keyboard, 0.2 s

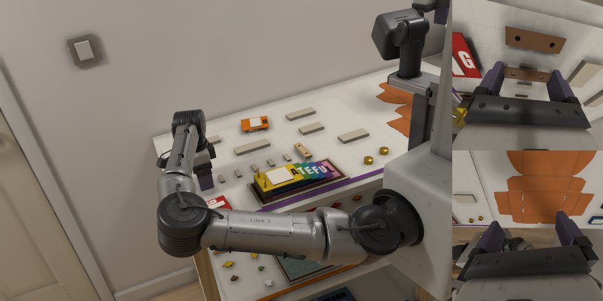R 545 411 1197, 0 100 0, 87 0 48, 94. L -174 646 904, 0 100 0, -29 0 96, 80. Base. Camera 684, -9 53 84, 99 16 0

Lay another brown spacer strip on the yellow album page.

L> d20 r19 s8 x10
